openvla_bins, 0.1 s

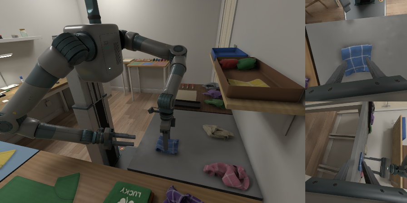R -118 234 866, 97 14 20, 22 -86 -47, 47. L 80 229 817, 6 88 46, 23 -46 86, 73. Camera 1377, -5 -89 -46

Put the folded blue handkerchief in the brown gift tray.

126 130 130 128 132 131 94 128 130 130 128 128 128 145
